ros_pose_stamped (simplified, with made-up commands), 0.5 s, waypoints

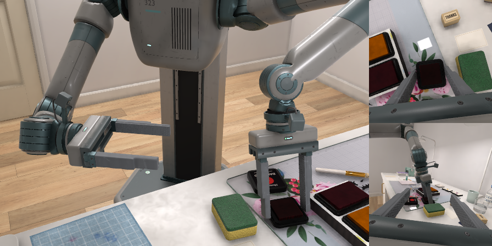R 610 160 148, -17 98 0, 98 17 -1, 110. L 568 420 23, 28 18 -94, 53 -85 0, 76. Camera 1213 421 565, -83 -28 -49, -32 95 0
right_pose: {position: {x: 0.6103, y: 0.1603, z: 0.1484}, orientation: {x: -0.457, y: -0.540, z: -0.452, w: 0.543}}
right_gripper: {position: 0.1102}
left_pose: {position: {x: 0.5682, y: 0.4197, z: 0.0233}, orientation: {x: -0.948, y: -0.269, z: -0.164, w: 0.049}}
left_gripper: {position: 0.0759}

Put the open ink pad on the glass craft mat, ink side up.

right_pose: {position: {x: 0.6103, y: 0.1605, z: 0.1482}, orientation: {x: -0.457, y: -0.540, z: -0.452, w: 0.543}}
left_pose: {position: {x: 0.5686, y: 0.4199, z: 0.0211}, orientation: {x: -0.948, y: -0.269, z: -0.164, w: 0.048}}
left_gripper: {position: 0.0909}
